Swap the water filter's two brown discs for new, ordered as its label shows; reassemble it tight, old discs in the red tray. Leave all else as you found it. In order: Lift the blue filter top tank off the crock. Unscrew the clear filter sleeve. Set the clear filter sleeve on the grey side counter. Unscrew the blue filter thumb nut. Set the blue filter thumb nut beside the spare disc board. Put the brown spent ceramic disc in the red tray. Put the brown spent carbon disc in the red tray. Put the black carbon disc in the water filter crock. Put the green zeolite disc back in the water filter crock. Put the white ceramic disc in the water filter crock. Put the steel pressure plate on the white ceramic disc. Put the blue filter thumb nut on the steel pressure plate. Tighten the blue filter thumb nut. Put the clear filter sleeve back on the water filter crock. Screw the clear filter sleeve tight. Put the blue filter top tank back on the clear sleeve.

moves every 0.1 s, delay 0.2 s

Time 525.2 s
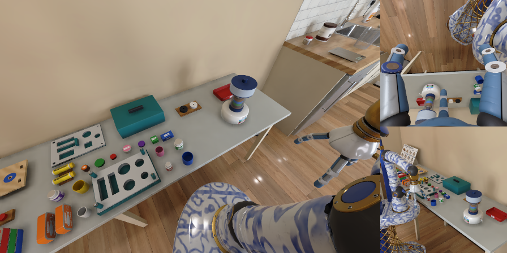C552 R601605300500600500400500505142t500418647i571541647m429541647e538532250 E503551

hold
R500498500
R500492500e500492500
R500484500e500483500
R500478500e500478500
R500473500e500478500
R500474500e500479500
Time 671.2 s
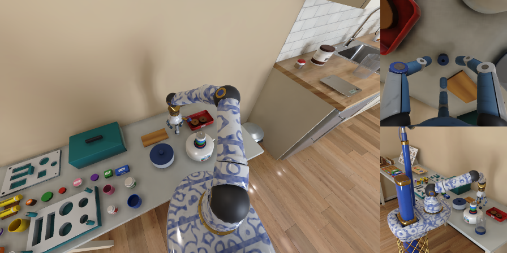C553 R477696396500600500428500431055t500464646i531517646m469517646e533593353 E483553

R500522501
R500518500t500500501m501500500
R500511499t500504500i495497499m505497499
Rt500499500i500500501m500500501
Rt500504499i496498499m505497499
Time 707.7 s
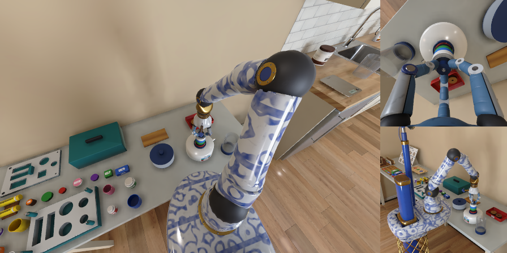C553 R514662363500600500428500569023t500481646i517509646m484511646e542543312 E483553

R500500501500554500500t500518491i477491486m520482486e489498498
R500500501499553500500
R501500500500553501500
R501501500500553500500t500521489i474490484m524481484
R500501500500552500500t500523487i471488481m526480481
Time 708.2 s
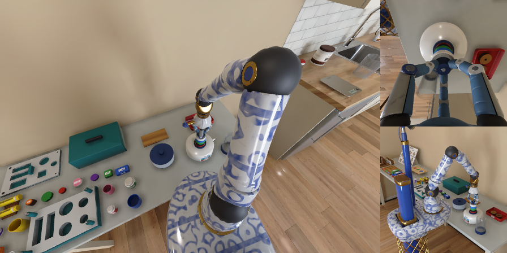C553 R514662364500600500520500598023t500481646i517509646m483510646e535541311 E483553

R500501500500545500500t500524487i470487480m527479480
R501501500500537500500t500525486i469487478m529478478
R501501500500531500500
R500501500500528500500
R500501500500526500500
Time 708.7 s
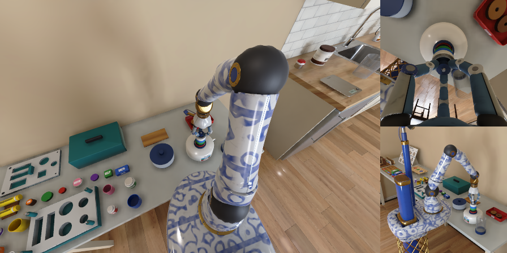C553 R514662363500600500591500542023t500481646i517509646m484510646e528540310 E483553

R500501500501526500500
R500501500501526500500e499500499
R500501500500527500500
R500501500500527500500
R500501500501526500500m527477479
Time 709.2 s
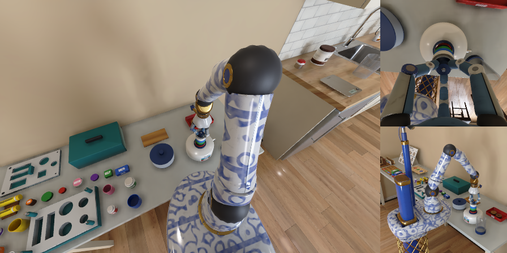C553 R514662364500600500600500498023t500481646i517509646m484511646e526540309 E483553

R500501500501526500500
R500501500500527500500
R500501500500527500500
R500501500500525500500
R500501500501519500500i467489478m526475478
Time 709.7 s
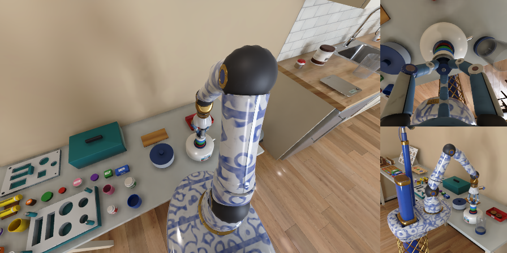C553 R514662363500600500587500450023t500481646i517509646m484511646e524539309 E483553

R500501500501513500500
R500501500500510500500
R500501500500509499500m525474479
R500501500500509499500
R500501500500509500500
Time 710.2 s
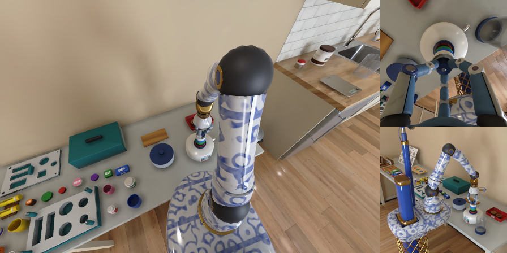C553 R514662363500600500567500425023t500481646i518508646m485511646e522539309 E483553

R500501500500509500500
R500501500500509500500i466490478
R500501500500509500500
R500501500500510500500
R500501500500510499500
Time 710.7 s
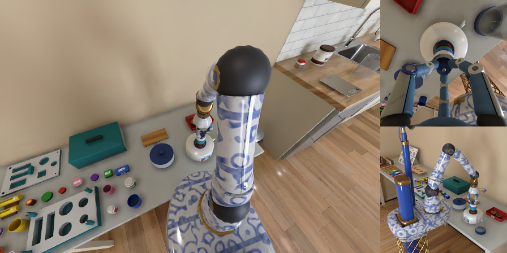C553 R514662363500600500554500416023t500481646i517508646m484511646e521539308 E483553

R500501500500509499500
R500501500500507500500
R500500500500500500500i466491478m524473479
hold
hold
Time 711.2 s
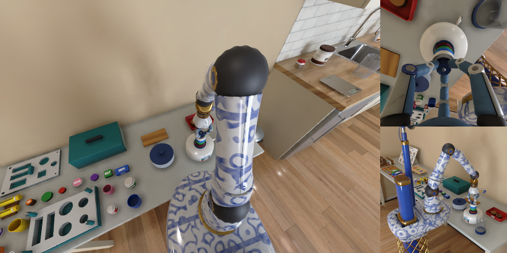C553 R514662363500600500540500408023t500481646i517508646m485511646e520539308 E483553

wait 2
R500499500t500523487i470488480m525476480
Rt500511495i485495493m512489493
Rt500499500i500501500m500500501
Ri500501500m499500500
Rt500499500i500501500m498500500
Rt500499499i500501499m498500499
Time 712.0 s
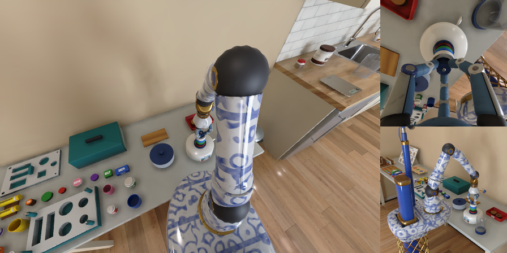C553 R514662363500600500542500409024t500480646i518509646m484512646e520539308 E483553

R500498500t500497499i502502499m497501499
R500495500t500490500i508506500m490504500
R500486500t500485500i513509500m486506500
R501477500500497500500t500482501i516510501m484508501
R506469500500482500500t500482500i516510500m484509500
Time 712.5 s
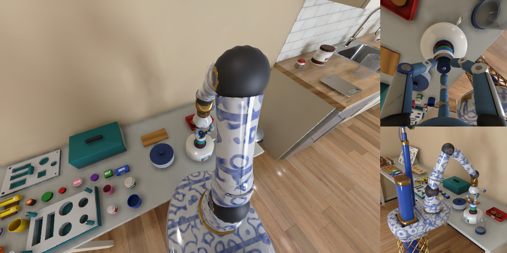C553 R514660363500600500542500409039t500472646i523513646m477515646e520539307 E483553

R514467501500466500500t500482500i516509500m484509500
R523476501500456500500t500484500i515509500m485509500
R530487500500451500500
R534496501500449499500
R535501501500448499500
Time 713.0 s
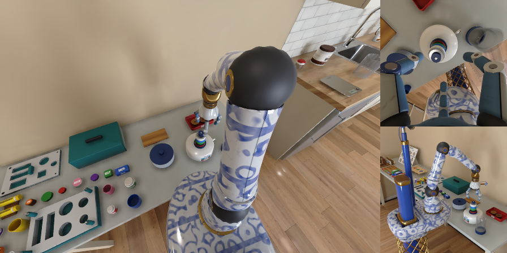C553 R521646364500600501582501443093t500445647i547527647m454527647e524535298 E483553

R534505501500447499500
R534509501500447500500
R533512500500448500500
R532514501500448499500
R531516501500447499500
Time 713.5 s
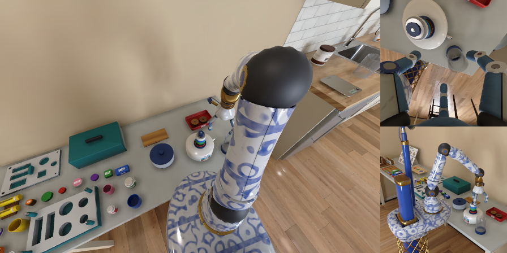C553 R540648364499600500593501537100t500442647i550529647m450529647e530536299 E483553

R529519500500448499500
R527522500500448499500e524509512
R523524500500450500500
R516523500500462500500
R508520500501476500500
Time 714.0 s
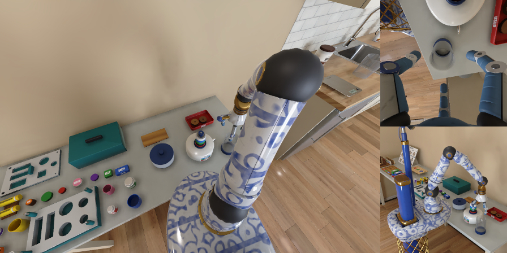C553 R557660364500600499512501599100t500442647i550529647m450529647e543541307 E483553

R503511500501489500500
R501503500
R500500500500500499500
hold
R500500500500500500500
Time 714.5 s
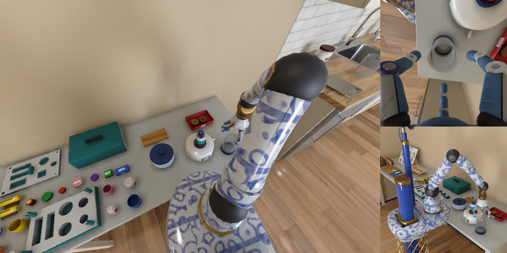C553 R560665364500600500490500599100t500442647i550529647m450529647e547543310 E483553

hold
hold
R499508499
R498516498
R499523499
